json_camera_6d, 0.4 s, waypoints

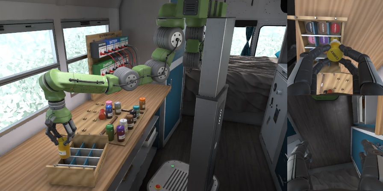R 475 -203 1789, 0 93 36, -86 -19 47, 126, tips 18 -74 147, 18 74 147, -18 74 147, -18 -74 147. L -332 182 842, -1 93 37, -100 -4 7, 18, tips 19 16 147, 18 -18 146, -18 -17 146, -18 16 146. Base. Camera 634, 0 -93 -37
{"right": {"position": [0.475, -0.203, 1.789], "rotation": [-0.502, 0.312, -0.806, -0.865, -0.186, 0.467], "gripper": 0.126, "thumb": [0.018, -0.074, 0.147], "index": [0.018, 0.074, 0.147], "middle": [-0.018, 0.074, 0.147], "ring": [-0.018, -0.074, 0.147]}, "left": {"position": [-0.332, 0.182, 0.842], "rotation": [-0.075, 0.368, -0.927, -0.997, -0.037, 0.067], "gripper": 0.018, "thumb": [0.019, 0.016, 0.147], "index": [0.018, -0.018, 0.146], "middle": [-0.018, -0.017, 0.146], "ring": [-0.018, 0.016, 0.146]}, "base": [0.000, 0.000, 0.000]}

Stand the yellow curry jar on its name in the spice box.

{"right": {"position": [0.475, -0.203, 1.789], "rotation": [-0.502, 0.311, -0.807, -0.865, -0.185, 0.467], "gripper": 0.126, "thumb": [0.018, -0.074, 0.147], "index": [0.018, 0.074, 0.147], "middle": [-0.018, 0.074, 0.147], "ring": [-0.018, -0.074, 0.147]}, "left": {"position": [-0.333, 0.234, 0.863], "rotation": [-0.075, 0.367, -0.927, -0.997, -0.038, 0.065], "gripper": 0.004, "thumb": [0.018, -0.002, 0.139], "index": [0.019, 0.008, 0.135], "middle": [-0.017, 0.008, 0.135], "ring": [-0.017, -0.008, 0.134]}, "base": [0.000, 0.000, 0.000]}
